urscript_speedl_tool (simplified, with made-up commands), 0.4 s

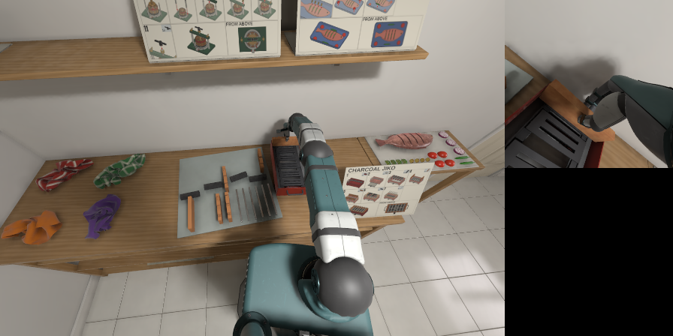R 206 815 792, 6 100 -7, -4 7 100, 13, tips 15 32 124, 21 60 126, 4 61 124. Base. Head 7 55. Camera 953, 0 82 57, 100 0 0

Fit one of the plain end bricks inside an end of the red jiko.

speedl(in_tool([0.002, -0.002, 0.024, 0.00, 0.00, 0.00]), a=5)
rq_move(255)
set_thumb([0.000, 0.000, 0.000])
set_index([0.000, 0.000, 0.000])
set_middle([0.000, 0.000, 0.000])
set_base([0.000, 0.000, -0.002])
set_head([0.00, 0.00])
